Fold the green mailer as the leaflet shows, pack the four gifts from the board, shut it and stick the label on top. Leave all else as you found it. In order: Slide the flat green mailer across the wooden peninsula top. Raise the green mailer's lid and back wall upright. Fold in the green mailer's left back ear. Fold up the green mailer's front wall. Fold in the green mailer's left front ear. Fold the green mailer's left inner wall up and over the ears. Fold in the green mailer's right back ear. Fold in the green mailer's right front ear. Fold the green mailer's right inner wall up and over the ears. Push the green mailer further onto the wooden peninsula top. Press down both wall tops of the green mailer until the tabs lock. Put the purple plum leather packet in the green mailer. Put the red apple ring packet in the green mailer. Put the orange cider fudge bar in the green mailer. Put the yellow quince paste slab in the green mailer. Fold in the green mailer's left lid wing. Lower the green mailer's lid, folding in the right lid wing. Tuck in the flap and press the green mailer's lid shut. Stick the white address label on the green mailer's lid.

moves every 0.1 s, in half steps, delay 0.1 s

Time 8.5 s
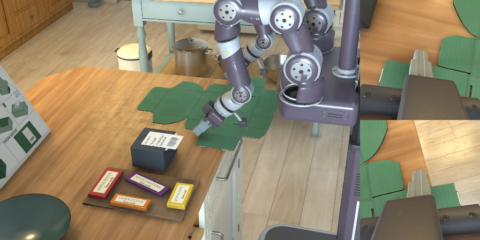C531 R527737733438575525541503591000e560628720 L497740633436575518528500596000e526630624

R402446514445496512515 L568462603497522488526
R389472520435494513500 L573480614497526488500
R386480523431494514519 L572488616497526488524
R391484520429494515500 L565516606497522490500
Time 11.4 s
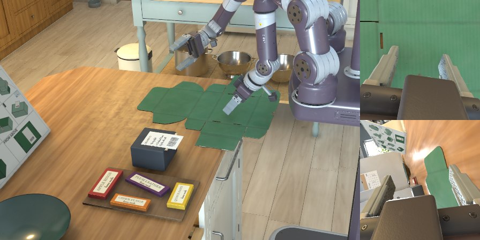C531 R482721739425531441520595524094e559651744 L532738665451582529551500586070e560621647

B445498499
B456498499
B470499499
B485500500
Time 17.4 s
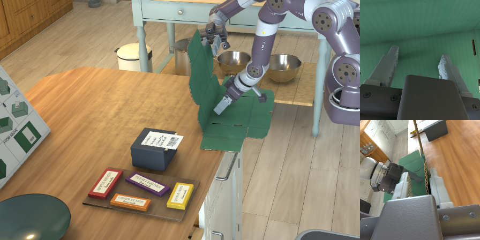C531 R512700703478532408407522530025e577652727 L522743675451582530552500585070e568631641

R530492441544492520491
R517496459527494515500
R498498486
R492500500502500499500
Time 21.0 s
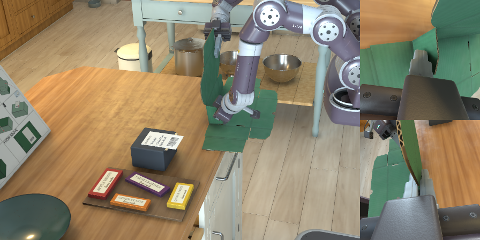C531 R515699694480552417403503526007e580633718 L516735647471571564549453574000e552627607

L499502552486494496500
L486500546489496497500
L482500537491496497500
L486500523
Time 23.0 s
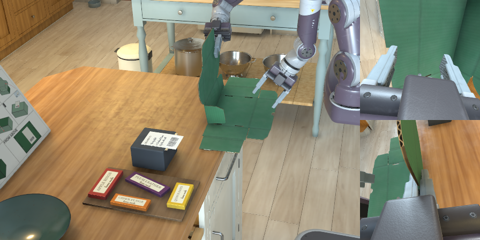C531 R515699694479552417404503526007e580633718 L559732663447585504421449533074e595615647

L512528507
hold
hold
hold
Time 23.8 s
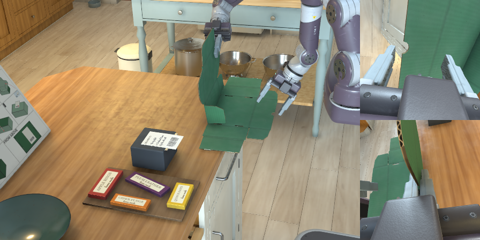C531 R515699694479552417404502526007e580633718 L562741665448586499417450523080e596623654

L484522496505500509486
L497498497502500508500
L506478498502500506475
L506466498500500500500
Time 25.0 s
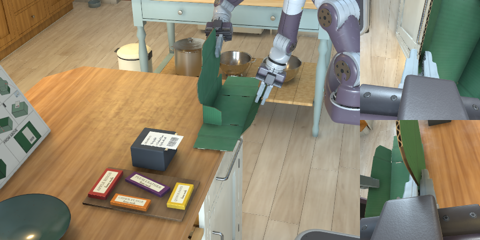C531 R516699694478552417404502527007e581632718 L553734665468594493408471525010e585615648

L450494515
L450500515503500503514
L448506513505500517500
L451510512507500523512
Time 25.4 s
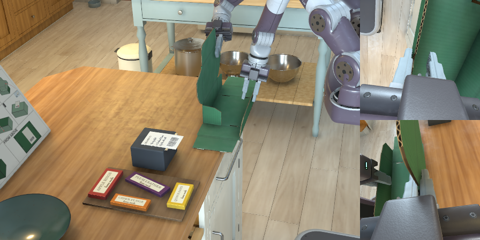C531 R516699695478552417404502527007e581632718 L544732668479597491405482526028e577616646

L459510510507500523500
L469510509506500519505
hold
hold
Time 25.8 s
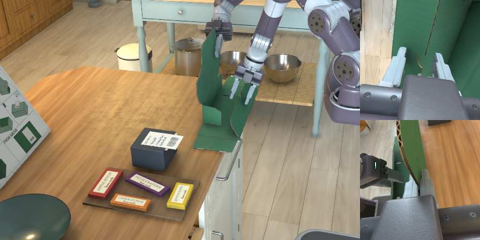C531 R516699695478552417404502527007e581632717 L536735670465594495409468525046e576619647

hold
R493506498499502496500 L483502505502504501500
R485506500499506496500 L471504509502506501500
R487506500 L475502505501506502500
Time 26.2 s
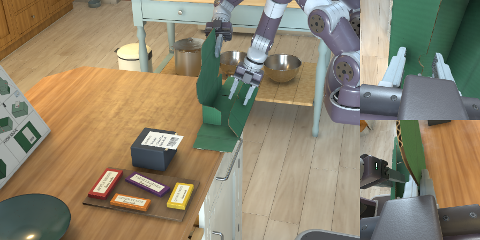C531 R515699695478552418404502528007e580632718 L535735671464593495409467526046e575620648

L490492503
R503506495 L513448500
L530402495502500501500
L541394469509502503500
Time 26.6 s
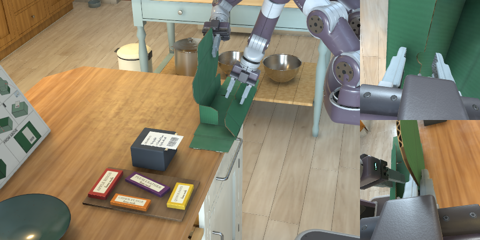C531 R513699695476552418405503530007e580633718 L533732672464593496410466529046e576618646

L545416441514504504496
L544456424518506505500
Re496506501 L545488426520508504500e533472430
L548506429520508503493
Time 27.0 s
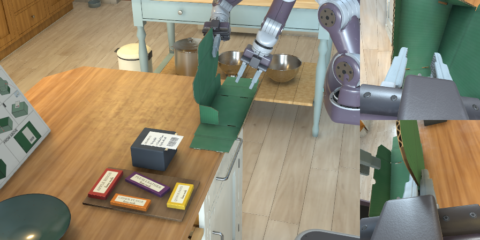C531 R513699695476552418404502530007e580633718 L541715663461592506412461528042e586602631

R503506497498500499500 L541512442515506500500
L529512456512504499500
L518510463510504499500
L515510466508504498500
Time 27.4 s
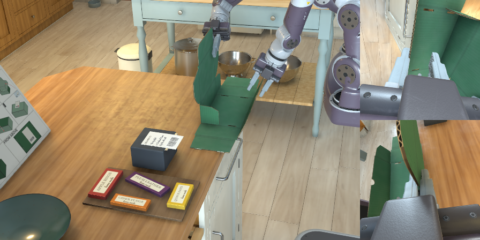C531 R513699695476552418405502530007e580633718 L549716651460590519414456527035e593602618

Re496504501 L514510464506504500500e527518459
L514510464506502500500e513506473
L514512462508504500494e497500484
L510522455510506497500e478502490
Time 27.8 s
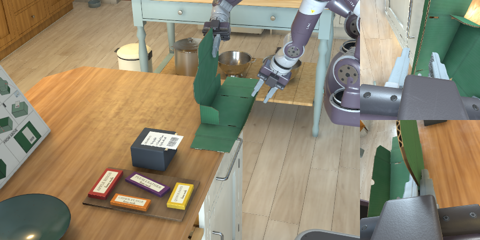C531 R513699695476552418405502530007e580633718 L552718644461589525415455527035e599606609

Re496506501 L509530447511506495500e452504493
Re498508501 L508534443513508494500e428508490
L504540444513508494497e417524479
L495572447512506497500
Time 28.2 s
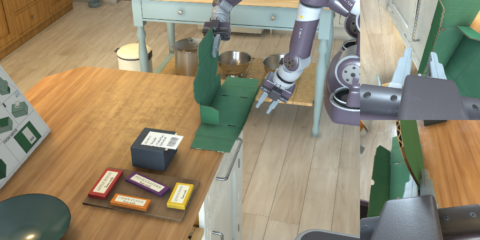C531 R513699695476552418405502530007e580633718 L553724634465587534415455527029e590606607

L481592456508504500500
L454570480503502503500
L434530503497498505506
L440500516493498504500
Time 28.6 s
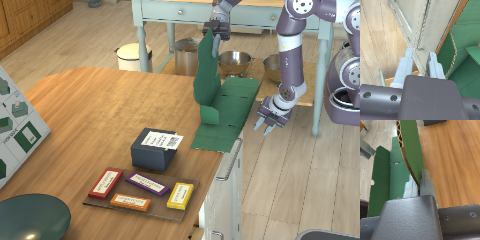C531 R513699695476552418405503530007e580633718 L549739626467585541415455526026e570620602

L454484522492496502516
L467480535492496500500
L478482552492496500517
L494486564490496501500
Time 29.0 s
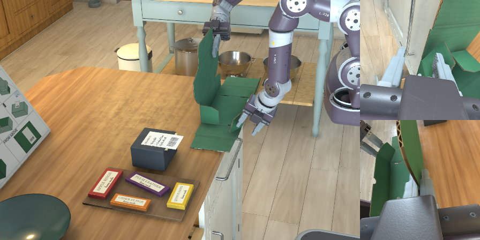C531 R513699695476552418404502530007e580633718 L538738630465587536415455526048e569619607

L506488569490496501504
L518492568489496499500
L526498559489496499484
L526502546492496500500
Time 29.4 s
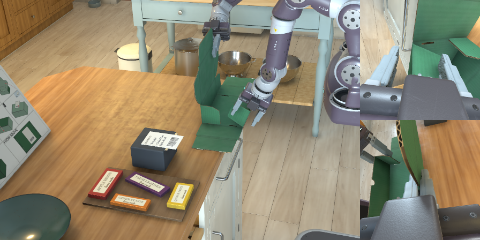C531 R513699695476552418404502529007e580633718 L538736643465589527414457527068e576618618

L524504531496498499460
L517504516498500499475
L512502507498500499490
hold
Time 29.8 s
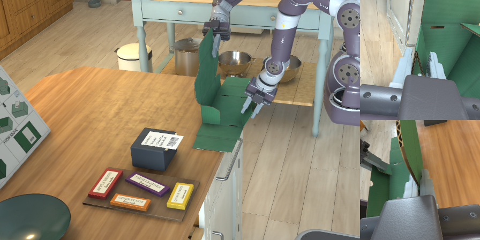C531 R513699695476552418404502529007e580633718 L543737651464591523413459527027e580618625

L504500499500500500497
hold
L505490494
L518452482502500501500
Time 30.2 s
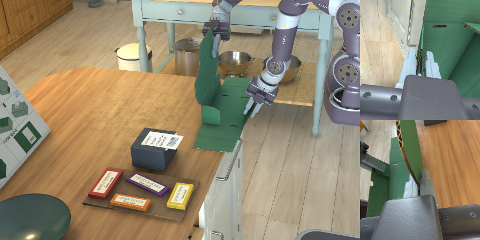C531 R513699695476552418404502529007e580633718 L544737651465591522413459528016e580618625

L528422462506502505511
L518434434511504509500e551452424
Re496508501 L502464414514506512500e509474433
Re500508500 L492488402519508515493e461490439
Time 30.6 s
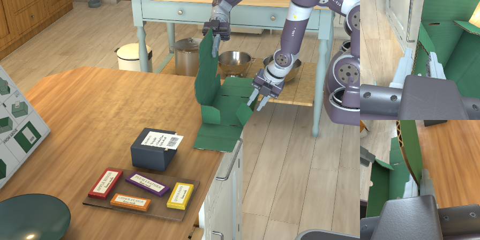C531 R513699695476552418404502529007e580633718 L547726644461588526415455527027e589609614

L487500391522510518484e435508421
L485520392521508521500
L480544397516504525497
L476564405510500528500
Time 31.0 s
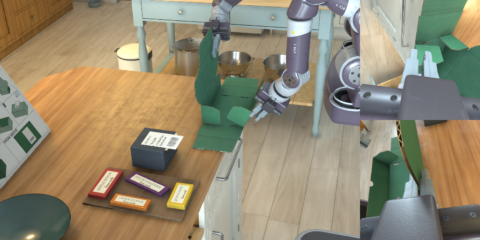C531 R513699695476552418404503529007e580633718 L545726623454578542423441525011e578611598

L473574408507498529494
L482558432505496524500
L494528466501498512500
hold
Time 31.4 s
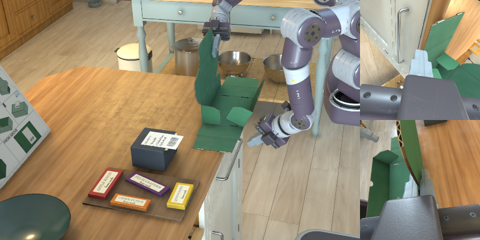C531 R513699695476552418404503529007e580633718 L539739606441565547435427520000e568632575

hold
hold
hold
hold
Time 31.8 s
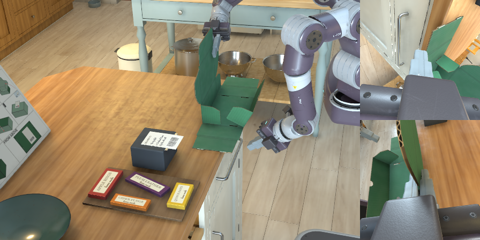C531 R513699695476552418404503529007e580633718 L539739605439565546436426520000e568634574

hold
L501500502
hold
L501498502
hold
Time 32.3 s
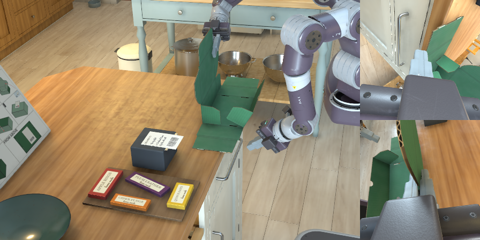C531 R513699695476552418404503529007e580633718 L539740605439565546436426520000e568634574

hold
R502506499 L501506502501500502500
R492506502496498493500 L487544506504498513500
R482508503495498489500 L474580512507496523500
R484508503497498490500 L459568516506496519500
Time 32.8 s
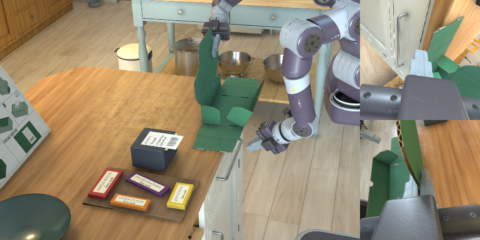C531 R512699695477552418404504529007e579634718 L538743606437562547439423519000e566639573

L449530517
L451500517
L458480514
L471448507496496499500
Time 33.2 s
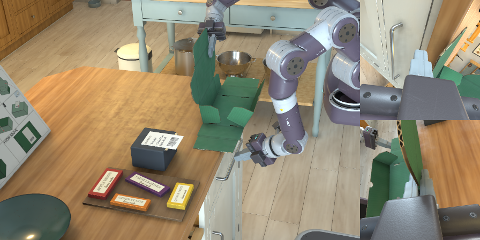C531 R510699696480552417404508528007e577638718 L528752609431555547445418516000e559652578

L483420505493490496500
L500416513491480490500
L516430526491470484540
L539450555491464478500
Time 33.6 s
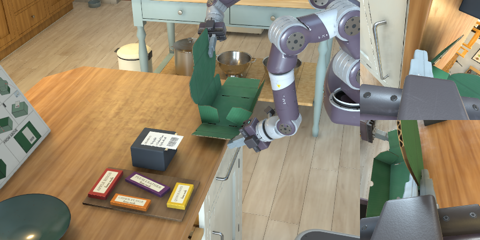C531 R510699696480552417405508529007e577638718 L524739611430560539441421515000e562636587

L556466584495462475540
L555472601505464475540
L543474602517470478540
L529482590517480487525
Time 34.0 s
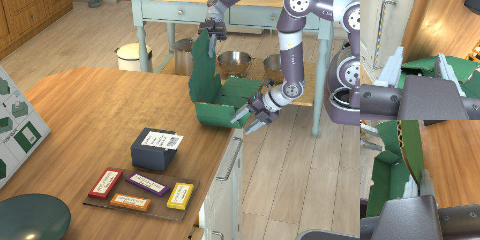C531 R510699696479552417405508529007e577638718 L533731625433572519427432500069e575620612

L522490573511490495500
L518496553506496498500
L515496537502500499500
L510494528496508499500
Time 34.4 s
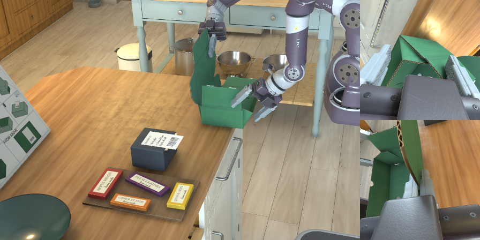C531 R510699696480552417404508528007e577638718 L538728640435574518424437487094e583617624

L502492529490512503500
L486488531488514503500
L474486531488516503500
L470488532488514503500
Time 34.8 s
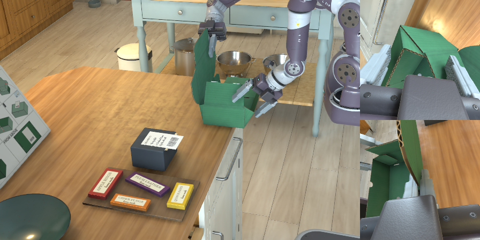C531 R510699696480552417404508528007e577638718 L538727645436574518424435494094e584616627

L476490530492510502500
L481494528496506499500
L485496525496504495500
L492498517499502496500
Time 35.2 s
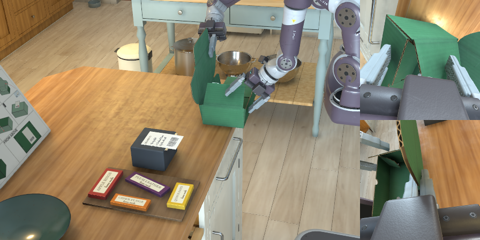C531 R510699696480552417404508528007e577638718 L533725651437575518424435504094e583615628

L496498507
hold
hold
R515504494500500506500 L500502506496504495500
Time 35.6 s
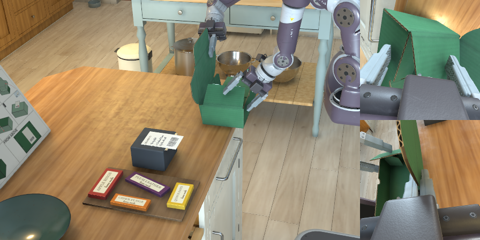C531 R510699696480552417404508528007e577638718 L533725653438577518423437505094e583614629

R526504490501500512500 L502508514493506490500
R524504491503500510500 L503520518490508488500
L503532518490510488500
L498536513485516484500
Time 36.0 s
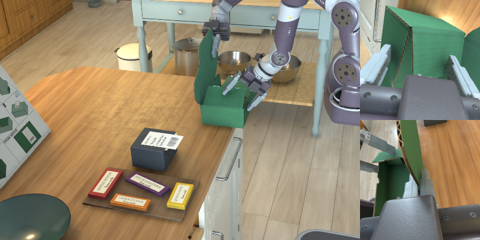C531 R513699695476552418404501529007e580633718 L533727655443581516420441510094e581614630

L493536506482518480500
L493536498486514481500
L495536491492510486500
L499528477484528496500
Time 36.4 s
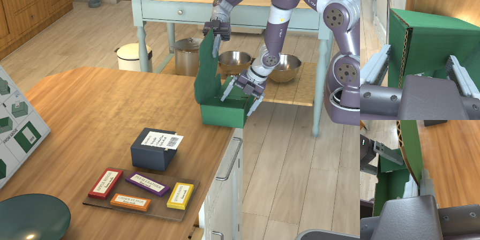C531 R513699695476552418404501529007e580633718 L532734657456589513415454525094e575617634

L504520463477550507500
L506512458472562510500
L506508458469564509500
L501504460467564510500
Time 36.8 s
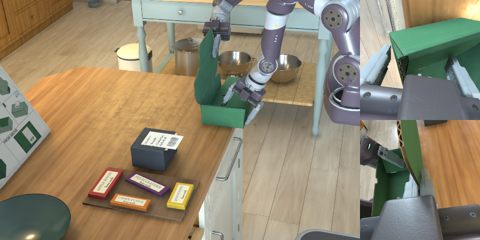C531 R513699695476552418404501529007e580633718 L532738652458590513428458555094e572620632

L496502464467564510500
L486500469469564509500
L478498475469562507500
L465496481467562510500
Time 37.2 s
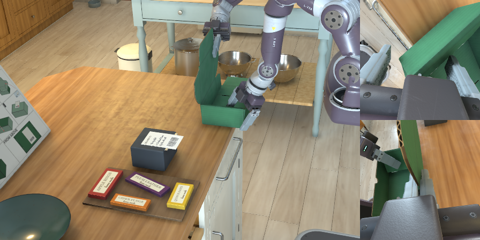C531 R513699695476552418404501529007e580633718 L531739645458590513466471589094e569620628

L457494488467562510500
L449492498469564509500
L446490508472560510500
L455496517483536511500
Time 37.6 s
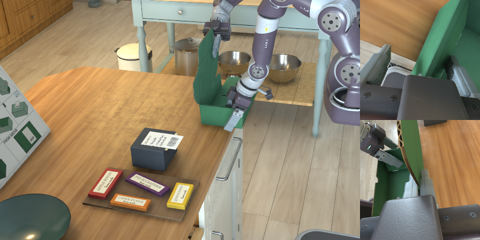C531 R513699695476552418404501529007e580632718 L523738643459590513512491599094e565619625

L466506525495512510476
L472516525
L473518521501500504460
L477510513501500502474
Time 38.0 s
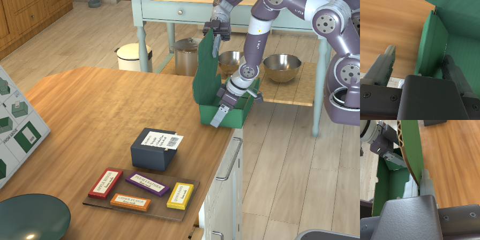C531 R513699695476552418404501529007e580632718 L515739648456589514529500596070e561623628

R503506497498498499515 L485502506500500500466
R505502496
R503494497500498500508 L499500498499500502490
L501500496499498502490
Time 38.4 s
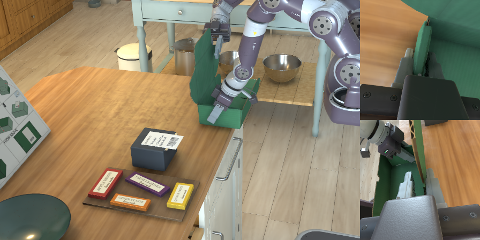C531 R513700695476552418404502529022e580633718 L511740650456589515529499596023e560625629

L503502495498498501490
R502498499 L503502497498498501491
L501502498496498501492
L501500498498498501493
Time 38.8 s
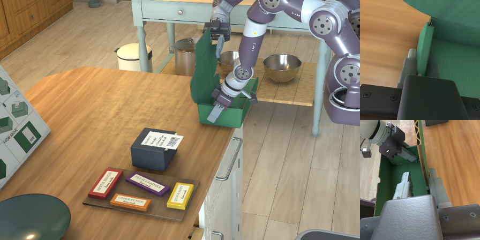C531 R514699695477552418404502528030e580633718 L511740650455588515529499596013e560625629

L501500498500500500493
L501500498500500500494
hold
hold
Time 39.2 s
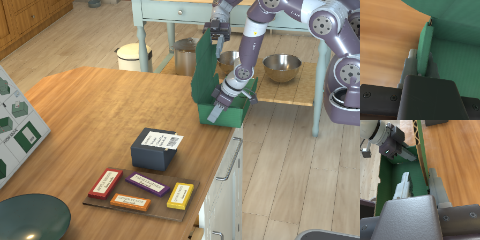C531 R514699695477552418404502528030e580633718 L511740650455588514529500596013e560625629

hold
R514472540
R524446581
R529436606499504498500
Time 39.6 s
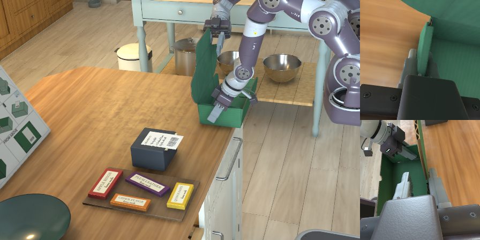C531 R515696700477552418404502528030e581632719 L511740650455588514529500596013e560625629

R529450606498512494500 L504500499
R522486604499536482500 L519500494500502500500
R513526594498558471489 L533500490
R508564575494570464500 L527500492500502500500
